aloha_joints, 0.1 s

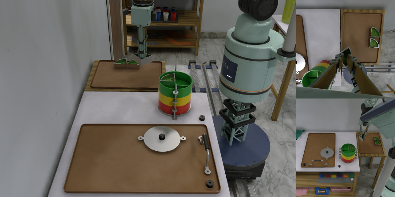R joints 4 27 126 -2 26 29, 620 -49 197, 1 -1 -100, -53 -85 1, 21. Torso joints 149. Base. Camera 1088 1148 867, -31 -75 -59, -92 38 0
[0.075, 0.473, 2.202, -0.032, 0.456, 0.509, 0.12, 0.149, 0.000, 0.000, 0.000]

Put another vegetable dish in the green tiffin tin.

[0.002, 0.435, 2.230, 0.005, 0.479, 0.704, 0.12, 0.149, 0.000, 0.000, 0.000]
